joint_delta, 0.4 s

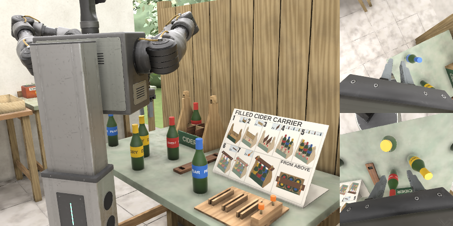R joints 108 2 -111 129 -67 0 64, 365 -60 249, 7 -3 -100, 49 87 1, 56. L joints 124 48 -121 126 -74 -7 4, 504 353 342, 35 12 -93, 33 -94 0, 20. Torso joints 774. Camera -957 -619 592, 92 31 -23, 31 -95 -5

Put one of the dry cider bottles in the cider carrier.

R487438535557516494763500
